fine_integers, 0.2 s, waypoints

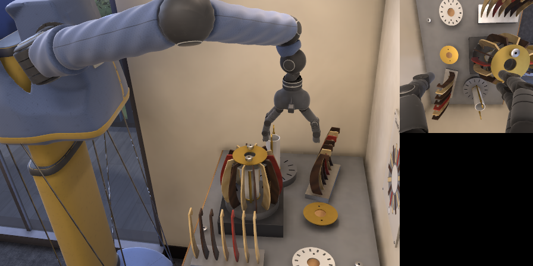R 806 -119 346, -1 1 -100, -99 12 1, 140, tips 0 -82 177, 15 81 179, -15 81 178. Base. Camera 760 -1311 1071, -18 84 -51, 98 16 -10
80645,-11924,34629,-20767,23548,283,14023,0,-8214,17689,1517,8062,17851,-1517,8056,17792,0,0,0

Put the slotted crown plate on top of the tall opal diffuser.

83482,-23385,34582,-20940,23381,241,14036,0,-8282,17621,1517,7981,17837,-1517,7972,17852,3,-5,1
